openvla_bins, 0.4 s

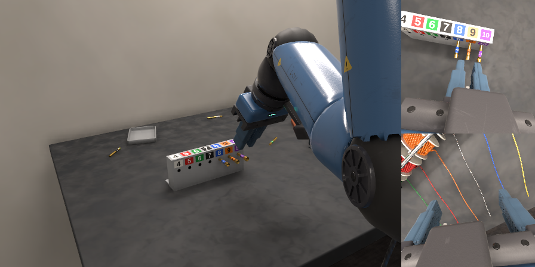R 482 -51 793, 5 94 34, 100 -6 0, 94. L 90 13 665, -23 61 76, 88 -21 43, 14. Base. Camera 350, -5 -94 -34

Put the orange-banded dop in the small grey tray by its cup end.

128 128 128 128 128 128 255 127 131 131 128 128 128 38 128 128 128
